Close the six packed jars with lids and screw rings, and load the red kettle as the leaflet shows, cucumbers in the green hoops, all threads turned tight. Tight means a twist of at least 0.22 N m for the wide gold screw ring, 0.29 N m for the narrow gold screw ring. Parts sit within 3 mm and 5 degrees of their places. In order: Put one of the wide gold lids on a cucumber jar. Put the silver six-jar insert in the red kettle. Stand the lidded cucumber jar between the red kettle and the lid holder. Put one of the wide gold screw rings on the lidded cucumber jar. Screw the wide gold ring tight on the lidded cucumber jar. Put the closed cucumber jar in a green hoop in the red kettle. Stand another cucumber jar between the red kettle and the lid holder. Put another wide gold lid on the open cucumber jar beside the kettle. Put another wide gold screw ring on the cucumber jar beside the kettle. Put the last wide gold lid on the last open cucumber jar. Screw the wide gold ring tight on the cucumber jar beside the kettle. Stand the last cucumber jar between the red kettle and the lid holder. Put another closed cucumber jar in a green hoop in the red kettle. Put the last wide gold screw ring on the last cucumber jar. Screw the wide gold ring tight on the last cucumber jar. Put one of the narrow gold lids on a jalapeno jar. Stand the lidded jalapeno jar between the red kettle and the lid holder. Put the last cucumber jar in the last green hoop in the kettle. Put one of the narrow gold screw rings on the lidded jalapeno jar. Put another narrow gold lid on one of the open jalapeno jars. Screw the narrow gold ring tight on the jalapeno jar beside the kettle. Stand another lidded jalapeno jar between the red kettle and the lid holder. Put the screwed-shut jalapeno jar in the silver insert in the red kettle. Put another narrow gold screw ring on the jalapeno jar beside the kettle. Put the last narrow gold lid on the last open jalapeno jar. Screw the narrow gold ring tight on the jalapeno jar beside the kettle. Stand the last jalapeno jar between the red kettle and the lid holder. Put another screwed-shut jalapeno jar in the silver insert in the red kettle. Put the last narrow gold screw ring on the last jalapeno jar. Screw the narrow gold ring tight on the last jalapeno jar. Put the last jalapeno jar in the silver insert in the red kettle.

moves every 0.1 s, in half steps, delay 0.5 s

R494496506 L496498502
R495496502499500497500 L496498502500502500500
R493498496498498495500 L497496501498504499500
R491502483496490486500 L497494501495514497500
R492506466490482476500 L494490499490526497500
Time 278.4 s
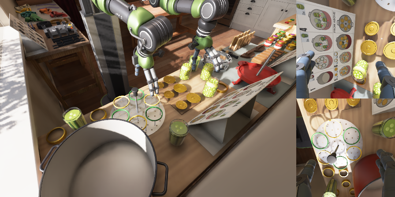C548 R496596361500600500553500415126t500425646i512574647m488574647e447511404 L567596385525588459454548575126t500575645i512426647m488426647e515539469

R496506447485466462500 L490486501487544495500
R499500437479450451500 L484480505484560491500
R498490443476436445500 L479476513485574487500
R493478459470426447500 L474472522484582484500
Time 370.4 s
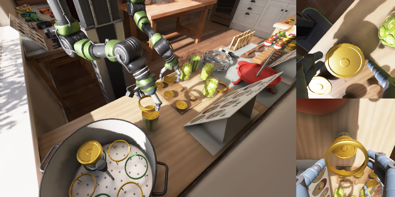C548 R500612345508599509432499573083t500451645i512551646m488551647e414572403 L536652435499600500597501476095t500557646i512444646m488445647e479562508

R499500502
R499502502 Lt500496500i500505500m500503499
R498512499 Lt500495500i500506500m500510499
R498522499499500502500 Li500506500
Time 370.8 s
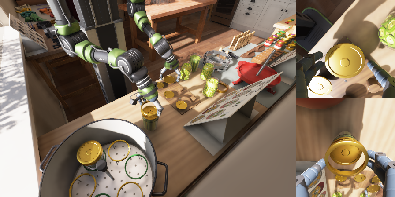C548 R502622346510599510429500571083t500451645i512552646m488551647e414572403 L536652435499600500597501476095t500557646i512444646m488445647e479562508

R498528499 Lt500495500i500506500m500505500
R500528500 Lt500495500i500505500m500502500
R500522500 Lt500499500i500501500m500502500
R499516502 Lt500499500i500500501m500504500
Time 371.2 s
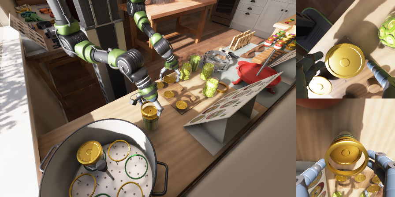C548 R502623346510599510429500571083t500451645i512552646m488551647e414572403 L536652435499600500597501476092t500555646i512446646m488446647e479562508

Lt500498500i500502500m500506500
R497504500
Lm500504500
hold
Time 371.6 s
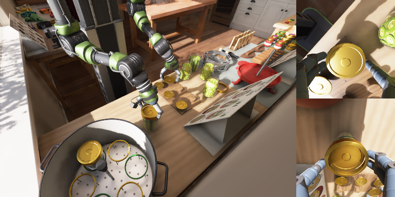C548 R502627345509599510429500571083t500451645i512552646m488551647e414572403 L536652435499600500597501476081t500551645i512452646m488452646e479562508

hold
R499498502
hold
hold
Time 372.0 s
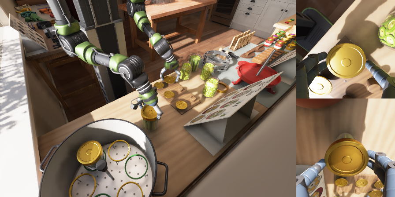C548 R501629345509599509429500571083t500451645i512552646m488551647e414572403 L535652435499600500597501476081t500551645i512453646m488453646e479562508

hold
Rt500529496i500475498m500476498 L499484502
R499500502t500512500i500490500m500490500 L499464502
R499500504495496504500t500499500i500501500m500501500 L500436500500498500500
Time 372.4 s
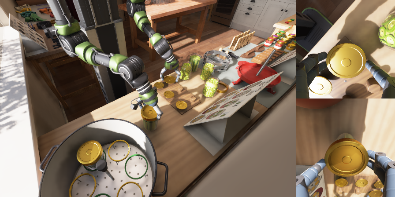C548 R501629345509599510429500571083t500451645i512551646m488551647e414572403 L536652435499600500597501476081t500551645i512453646m488453646e479562508

R501502506489492509500t500498500i500502500m500502500 L503412500500496500500
R500502507485490514500t500497500i500503500m500503500 L510398500500492500500
R498502506485490514500t500497500i500504500m500504500 L518394498500486500500
R498500503489492509500t500494500i500504500m500504500 L534398497502480501500
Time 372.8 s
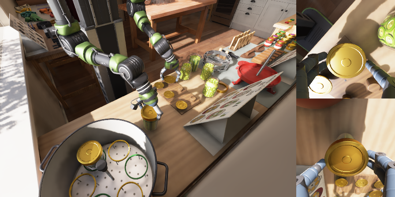C548 R501629345509599510429499571084t500451645i512552646m488551646e414572403 L536651435499600500597501476081t500551645i512453646m488453646e479562508

Rt500494501i500501500m500501500 L548404495503474500500
Rt500497501 L564416497501468498500
Rt500500501 L576430501501462498500
Rt500502500 L589444507500458500500
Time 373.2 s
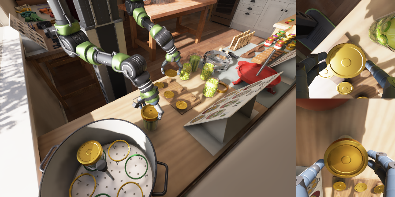C548 R501629346503600504427500568090t500447645i512554646m488554646e414572403 L537636435499600500598501479081t500551645i512453646m488453646e477561510

L597456513500456500500
L601470524501454498500
L602482537501452498500
L597492550501450498500
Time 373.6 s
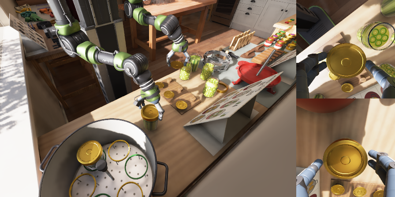C548 R501629346500600500425500566098t500441645i512556646m488556646e414572403 L545620434499600500600501495081t500551645i512453646m488453646e476563505

L590500563501450498500
L586506582503446500500
L582512601503442500500
L573514617501442498500
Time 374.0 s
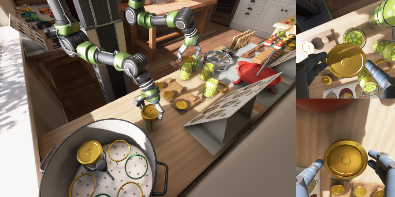C548 R501629346500600500425500566096t500443645i512556646m488556646e414572403 L562613436499600499598501521081t500551645i512453646m488453646e479568490

L560514622501446498500
L540512605502458497500
L524508579504470498500
L510504547
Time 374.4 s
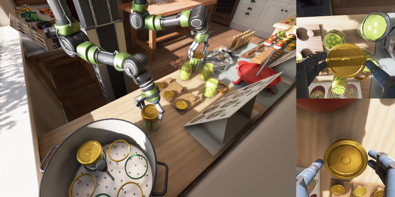C548 R501629346500600500425500566096t500443645i512556646m488556646e414572403 L578613448499600499586501550081t500551645i512453646m488453646e487571479

hold
L498500506
hold
hold
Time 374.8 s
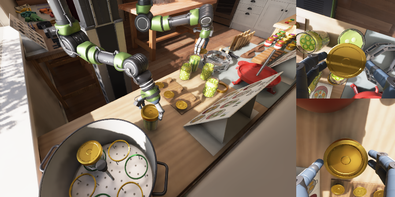C548 R501629346500600500425500566096t500443645i512556646m488556646e414572403 L589616467500600499567501574081t500551645i512453646m488453646e493572473

hold
hold
L497498500
hold
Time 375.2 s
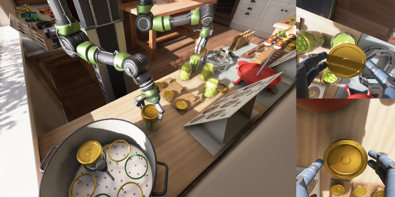C548 R501629346500600500425500566096t500443645i512556646m488556646e414572403 L590616471500600500564500577081t500551645i512453646m488453646e494572473

hold
R499498502t500509500i500491500m500491500 L490512503
Rt500513500i500487500m500488500 L485526507
R499496502t500508500i500495500m500495500 L475542511
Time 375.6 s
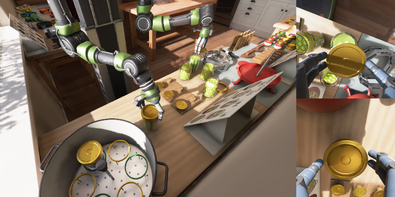C548 R501629346500600500425500566096t500443645i512556646m488556646e414572403 L590616471500600500564500577081t500551645i512453646m488453646e494572473

R497498500500502500500t500508501i500495501m500495501 L469550512
R496502502500508500500t500520499i500485500m500486500 L473550510
R496508502500520500500t500532496i500475499m500476499 L484542506
R493510503500554500500t500532495i500475498m500476498 L493532503
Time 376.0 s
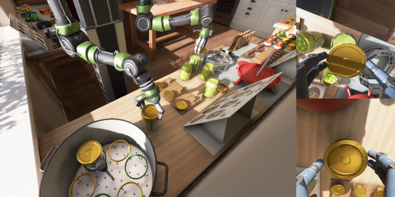C548 R501629346500600500425500566088t500447645i512552646m488552646e414572403 L589617471500600500564500577081t500551645i512453646m488453646e494572473

R495512504502588501500t500534494i500472497m500473497 L499522502
R495512504502614501500 L500512500
R495510504499626502500t500534495 L500504500
R495510504499632502500
